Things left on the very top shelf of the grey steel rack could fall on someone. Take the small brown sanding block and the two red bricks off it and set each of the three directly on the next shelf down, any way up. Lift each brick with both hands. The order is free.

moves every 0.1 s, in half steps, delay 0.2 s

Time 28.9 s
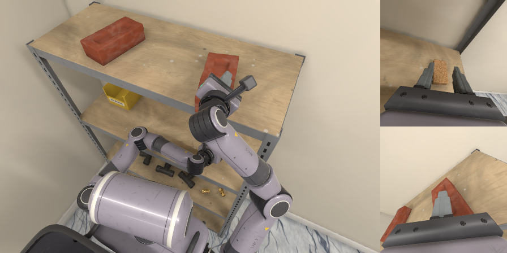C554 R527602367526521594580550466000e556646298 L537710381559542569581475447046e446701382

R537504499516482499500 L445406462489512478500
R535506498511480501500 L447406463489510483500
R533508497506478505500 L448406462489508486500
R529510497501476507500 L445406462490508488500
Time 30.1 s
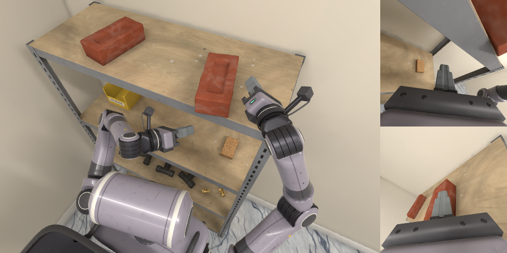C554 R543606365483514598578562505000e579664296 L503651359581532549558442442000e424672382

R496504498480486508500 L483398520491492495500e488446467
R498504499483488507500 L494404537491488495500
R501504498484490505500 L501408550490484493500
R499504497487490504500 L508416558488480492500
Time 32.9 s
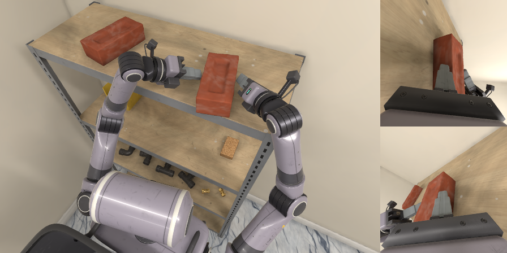C554 R540614378470524593580560510000e575666303 L510616385582544537555421472000e432655370

R458470490507490504500 L518474478
R464480495 L524486483
R463486497
L520492483502504492500
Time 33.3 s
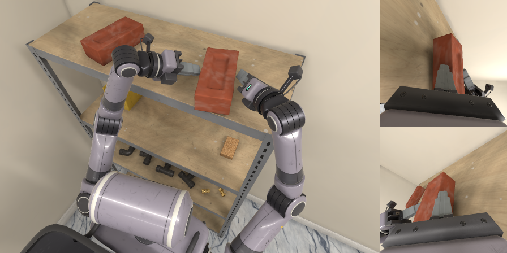C554 R538608375471523593580560511000e572662302 L509610383582543537554421472000e432651366

hold
hold
hold
R454488485e498494499 L515490476501508494500
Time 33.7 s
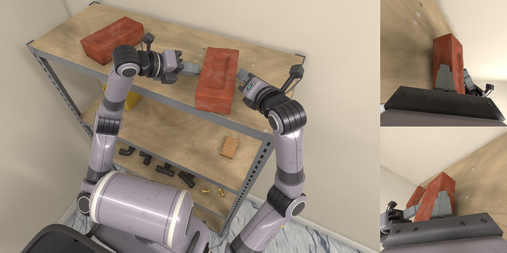C554 R538607375471522593580559511000e572662302 L509609383582543537554421471000e432651366

R441484470505492503500 L502486465500512491500
R422476442506492505500 L486478445500518491500
R407472423508494506500 L472476429500524491500
R400468410507494508500 L465472416500528491500
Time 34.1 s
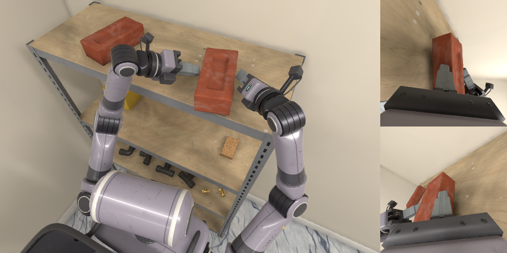C554 R537607373471523593580560510000e573661301 L508609381584543535553421470000e431651366

R399470409507494508500 L462472413498530490500
R398472411505494507500 L462470413498530490500
R400474414505496507500 L462472413498528490500e485492494
R402476415507496508500 L463472411497528492500e486490493
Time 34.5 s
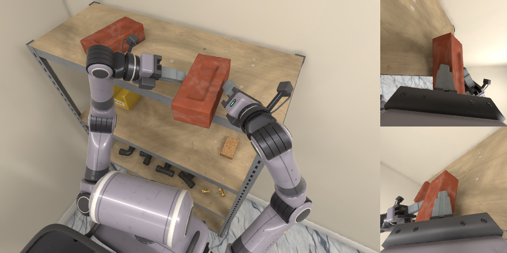C554 R525603357472520594578562509000e572656297 L497605368589541520546419463000e427650367

R403480418508496506500 L465476412497528492500e490492493
R413494430506492505500 L469490416497522492500
R425514445504488505500 L475512426497514492500
R441540467504482505500 L484538440497502492500
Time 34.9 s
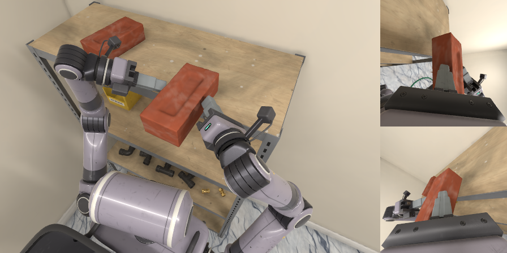C554 R510599338474518595576565508000e567648292 L485601354592540503537418456000e422649366

R455564486504476505500 L492562451497492494500
R470586502504472505500 L499584459497484494500e461540536
R478600509503468504500 L504598466498478495500e452540531
R477608513503468504500 L504606471498476495500e459538526
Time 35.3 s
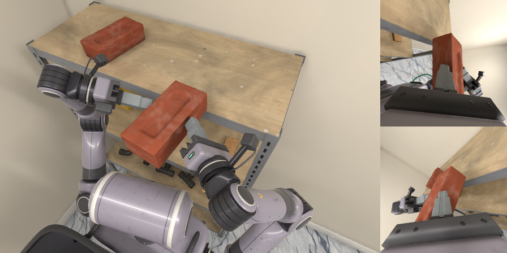C554 R502607328466517593574566515000e569650292 L477609344592538502535417456000e418654371

R479608514503468504500 L505606473498476495500
R481604519503472504500 L508602484497478494500
R480604521502476501500 L509600491497484496500
R483598527502482501500 L513592505498492495500
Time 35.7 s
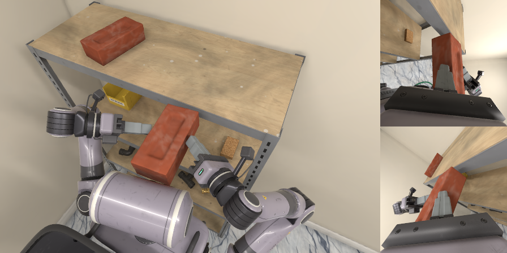C554 R502629330449515585568567530000e580670300 L474631341590538520542417464000e408662377

R488592541 L518588523500498496500
R491586556502498501500 L523582546
R491582565502502501500 L527578561497504496500
R492578568501506503500 L528572568498508495500
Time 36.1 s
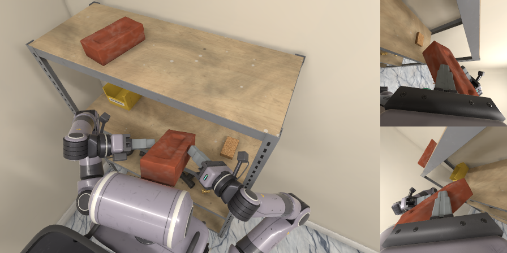C554 R502650336441516579566566536000e587691302 L474652344588539529547417468000e402672382

R492578568501508503500 L528570571500510496500
R491578570501508503500 L530570572500510496500
R489576569503506504500 L530572572500510496500
R489576569503506504500 L531570570501510494500e474606484
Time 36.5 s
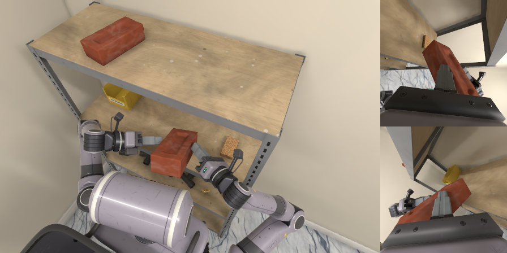C554 R505667350447516583569566531000e588706301 L477669358588540526547418467000e394694386

R487576568503506504500 L532570568501508494500e485596481
R486574570503506504500 L534570569501508494500
R485572569503506504500 L534570569501508494500
R483572568503504504500 L535570568499510493500
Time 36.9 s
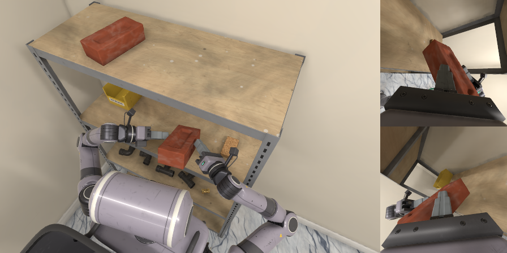C554 R508684365455516588571566525000e587720299 L480686375588542522547420464000e386715382

R481572567503504504500 L535570563498510495500
R477570567503504504500e456558515 L533566562498510495500
R468564567503502504500 L526560559499510493500
R449552564503500504500 L508550554500508491500
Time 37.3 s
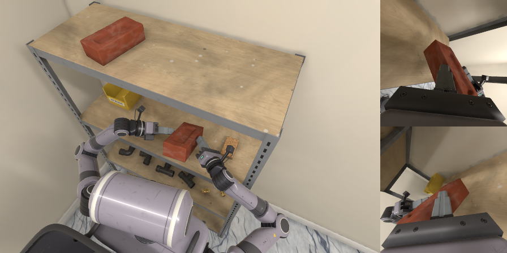C554 R510700379463516592574565518000e583731299 L483702392588543519547421461000e381727376

R428540560503498506500 L489538546
R407526553 L469524542
R391516549 L453518539497504492500
R385510548 L447514538
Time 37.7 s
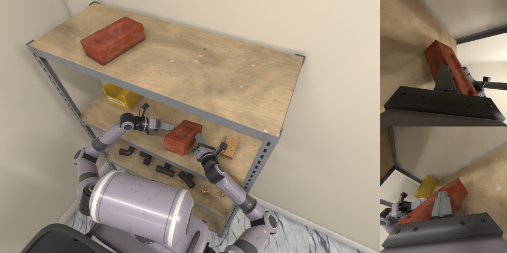C554 R508713393470517594575565512000e574739303 L481716407588544517547422459000e378732372

R382510549e408510551 L446512535
R385508548e406508546 L448512534
R388510546e410504539 L452516531
R405516536 L468522522497506494500
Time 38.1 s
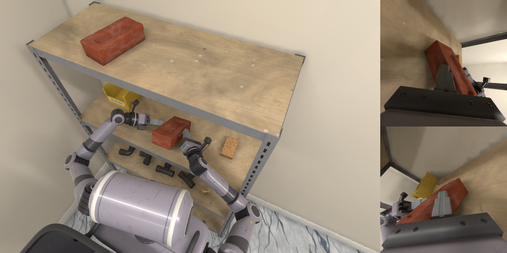C554 R492719404470517594575565512000e559742312 L466721418588544517547422459000e370731366

R424520526503490504500 L488522510
R448524514 L510524494
R464524508502492505500 L521528486496504495500
R475520505502494505500 L523526487
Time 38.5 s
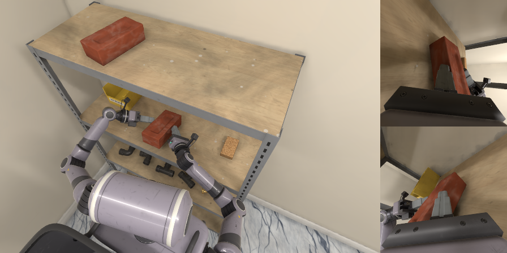C554 R479725411470517594575565512000e547743317 L453727427588544517547422459000e367732363

R481510501 L518518491497504496500
R494506499501496503500 L507512499499502497500
R506508497499498502500 L496512507
R515510497498500499500 L489510512500498500500
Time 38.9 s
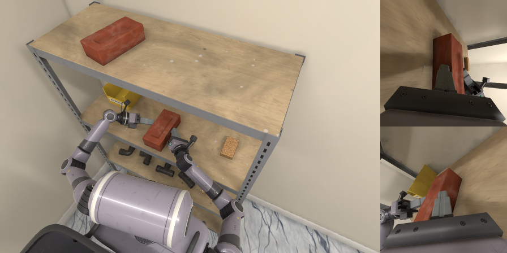C554 R479730412470517594575565512000e546745315 L453732427588544516547422459000e367734362

R523506499498502499500 L485498515
R515500497 L488496510
hold
hold
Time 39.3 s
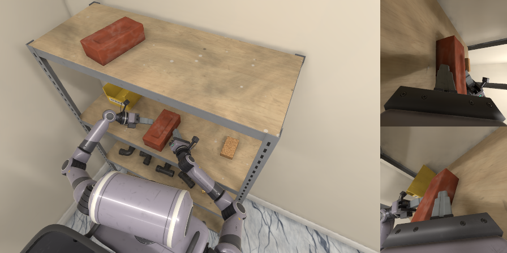C554 R482732412470518594575565512000e548746314 L451733429588544517547422459000e368734362

hold
R505492494 L497486496500498504500
R510480485 L494468495498498508500
R517460471 L489438490496498512500
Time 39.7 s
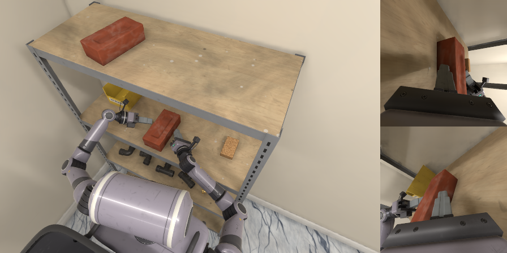C554 R482732412470518594575565512000e549746314 L450733430588544517547422459000e368734362

R524446458 L488416485496496516500
R529434448500498500500 L489404474496494516500
R531428444 L493402462496494512500
R532426442500498500500e539476495 L499406450497496505500
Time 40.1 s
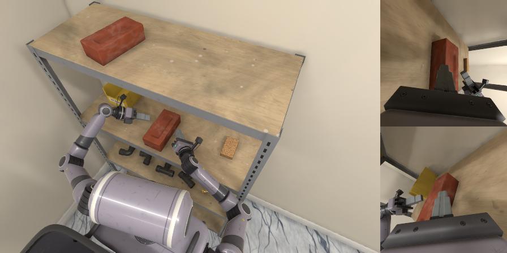C554 R486725406470518594575565512000e554744313 L448722428584551518553425461000e366727365

R532426442 L505412439499496502500
R532426442500498500500 L510416429500494496500
R532426442 L513418423502494492500e480468490
R531424444499498502500 L515420420502494492500
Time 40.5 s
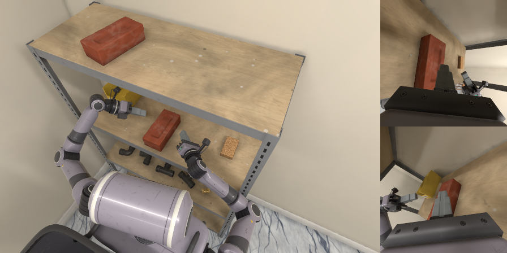C554 R492710394468518593575565513000e562739312 L448703418581556520559427465000e365718367

R529424445499498502500 L515420420502494492500
R527422444 L516420418503496490500
R522420444 L515420420503496490500
R519418447 L513418423502494492500
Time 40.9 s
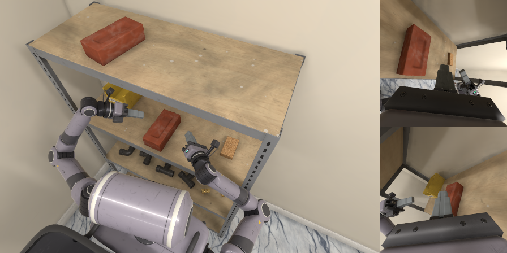C554 R499695382467518593575565514000e570731312 L451686401582551525557425467000e363712367

R518418448500498500500e509442514 L511416431504494493500
R516418447 L506410445505494491500
R513416448 L501406460507496490500
R511416449501500503500 L491400478509496491500
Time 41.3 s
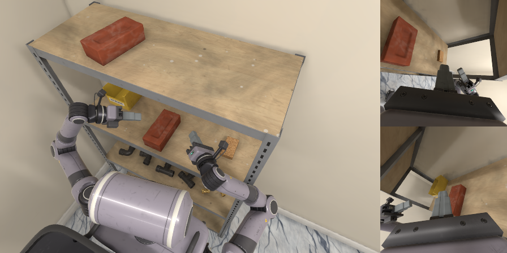C554 R503678370467519592575564514000e573718314 L453669385584545530553422467000e368704372

R512416450 L486396493511494492500
R514416451 L478390507512494490500
R515414454e490422502 L476388517514494491500
R514414460498500499500e497422494 L473390526514490494500
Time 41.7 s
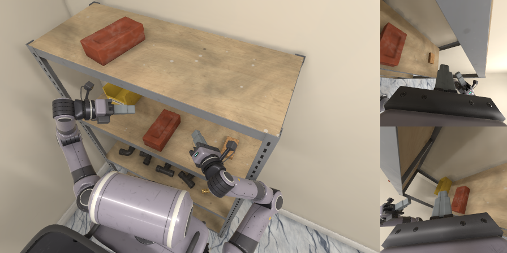C554 R506661359466518592575565515000e574703316 L452648380586538535550421465000e377692378

R517414468497500501500e508414475 L473396535515486497500
R523412478497504501500e509416469 L473408547517480502500e519430481
R524412488496504503500 L473420560517472511500e507430470
R527414505494506503500 L467434580515464519500e513428466
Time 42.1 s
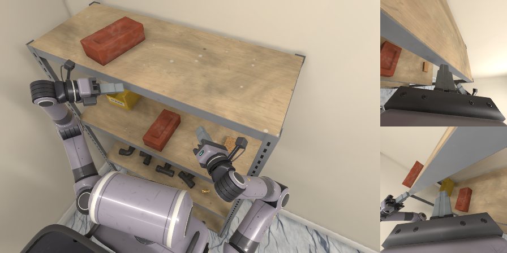C554 R509643351467519592575565514000e574686314 L446626385584530544549422460000e384677378

R530416516489510503500e487428473 L467444593514458525500e527430469
R535420525486514506500e487422464 L470456606510452532500e541432469
R538422531485516508500e475426469 L469460608506448537500
R537434533485516508500e468438479 L468466601500452534500
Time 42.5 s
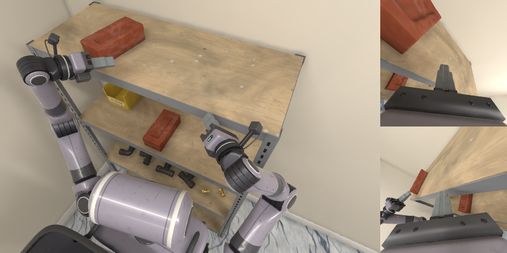C554 R515625351471524593574567507000e572671309 L440611400568534565566433466000e388662371

R533446533487516507500 L471470591498456530500
R523462525490514506500 L476478569498466521500
R516476517494510503500 L484484544499478515500
R507488508 L491492522500488509500
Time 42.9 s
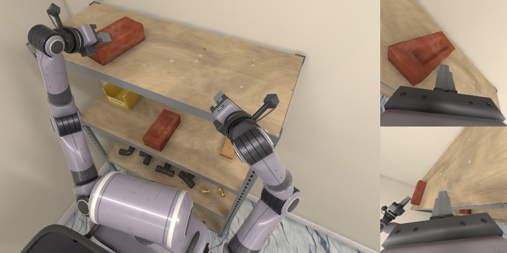C554 R522611358480533592570570491000e566657304 L434604420533547582588452492000e400647363

R503496504500502500500 L497498510
hold
hold
L501500503
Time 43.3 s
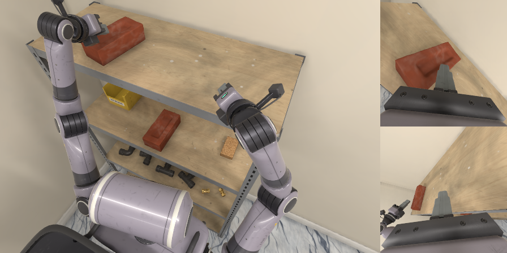C554 R524607360483535592569571485000e563654303 L432602426521550584591459502000e407642358

hold
L503502506
L505506516500502500500
L510514532500504500500
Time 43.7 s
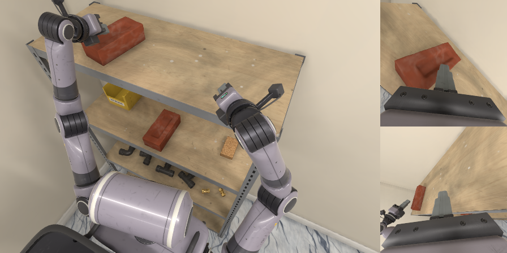C554 R524607360483535592569571486000e563654303 L432602426521550584591459502000e407642359

L514522550500504500500
L515526553500504500500
L513524540
L506522523498500499500
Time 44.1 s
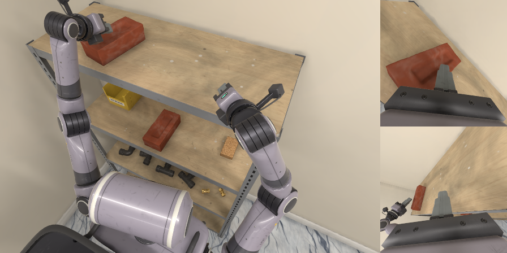C554 R524607360483535592569571486000e563654303 L434605432522550584591459500000e409643360

L501522512497500501500
L497518505497500501500
L497520505
hold
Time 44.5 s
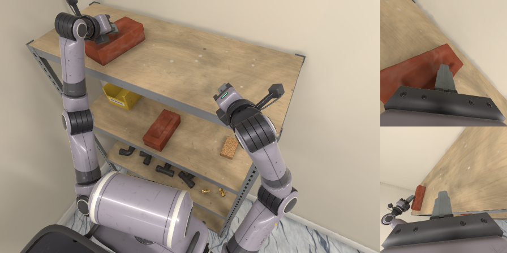C554 R524607360483535592569571486000e563654303 L435608438523550584591459499000e409646364

hold
L499520506
L505522503490500502500
L521526495487502502500
L538528484487504502500
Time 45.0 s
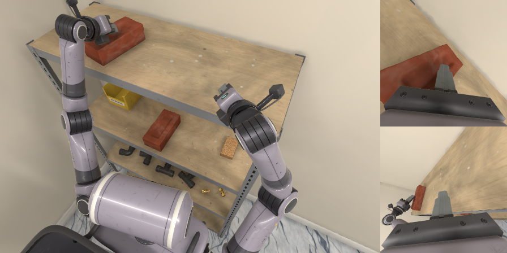C554 R524607359483535592569571486000e563654303 L435608438523548584591459498000e408647365

L563528465487506502500
L578530455487506502500
L583530453487508502500
L579530456489508503500
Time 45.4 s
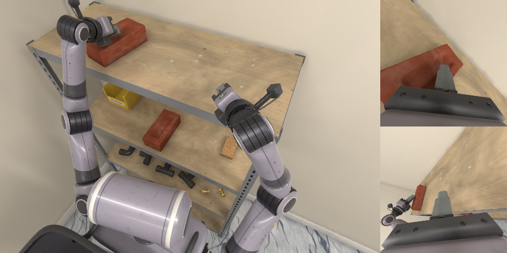C554 R523607360483535592569571486000e563654303 L439608435524549584591459498000e409647365

L580530454489508503500
L583528453487510502500e524498497
L586528452487510502500
L584528451
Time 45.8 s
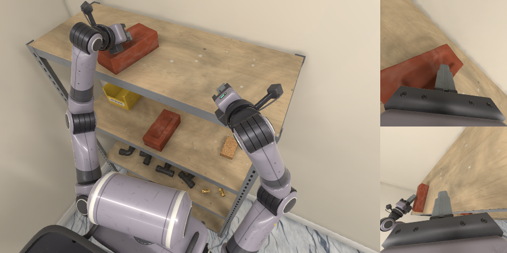C554 R523607360483535592569571486000e563654303 L451608425525549584591460496000e412647365

L582528450489510503500
L583528449
L585528449489510503500
L586528448489510503500
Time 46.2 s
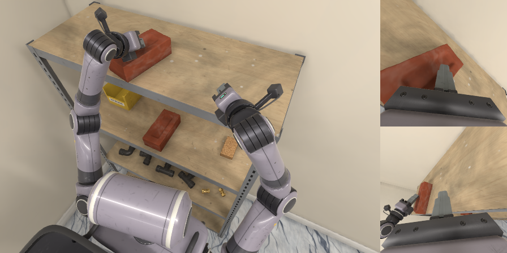C554 R523607360483535592569571486000e563654303 L464608415528549582591460493000e417645363

L586528448
L584530447490510502500
L584530447490510502500
L586530448489510503500
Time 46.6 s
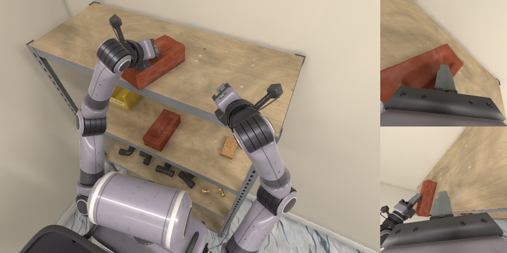C554 R523607360483535592569571486000e563654303 L476608404530550581591460490000e424643360

L587530446488510505500
L589530445489510503500
L589530442489510503500
L580530449
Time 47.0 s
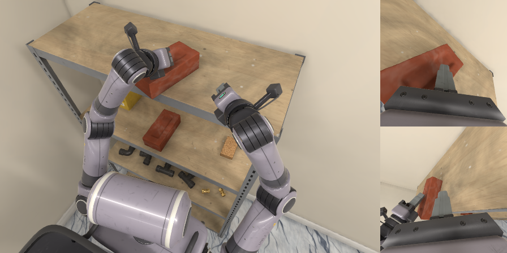C554 R523607360483535592569571486000e563654303 L488608394533550580591460487000e432641355

L566530460
L548524473
L529510483493504501500
L516498486496504498500
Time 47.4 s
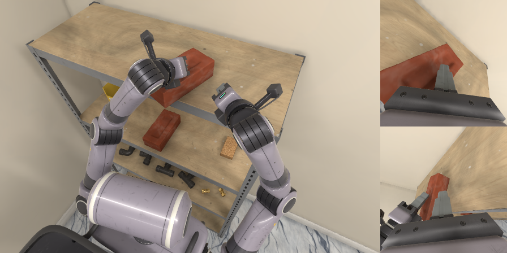C554 R523607360483535592569571486000e563654303 L499608385535550579591460486000e440640348

L509486482
L499480484
L494486490
hold
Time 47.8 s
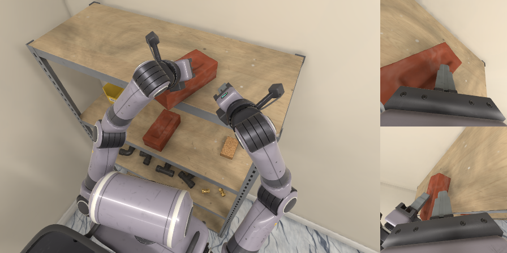C554 R525607360483535592569571485000e563654303 L502607382536551578590460485000e442639344

hold
hold
hold
R496500498 L491494509505504498500
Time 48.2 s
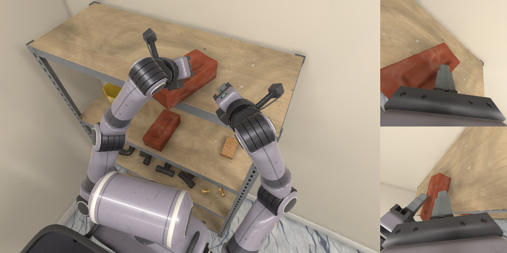C554 R524607360483535592569571486000e563654303 L501605381536551578590459485000e443638341

R495500502501502503500 L482484522513508496500
R487500502 L464472542523516490500e430512570
R480502503501502503500 L450464553533524484500
R471500503501504503500 L437474555533532481500
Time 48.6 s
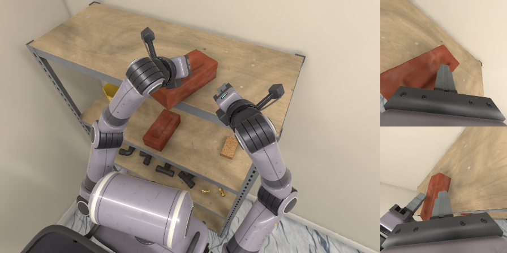C554 R524607360483535592568572485000e563654303 L500604383539547579589459480000e440638345

R466500505503506504500 L435488547528538481500
R461500505504506505500 L432510535517546480500
R458502503504506505500 L435526520507550481500
R457502505503506506500 L445532510491550486500
